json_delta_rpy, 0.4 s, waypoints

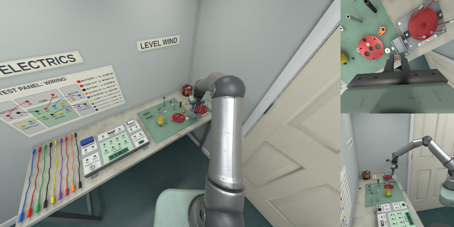R 674 -10 117, 14 3 -99, 18 -98 0, 18. Head 2 45. Camera 13 153 720, 70 3 -71, 4 -100 0

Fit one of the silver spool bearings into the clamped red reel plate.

{"arm": {"position": {"x": 105.7, "y": -85.8, "z": 11.7}, "rotation": {"roll": -0.1, "pitch": -0.5, "yaw": -13.6}, "grip": 0.00}}
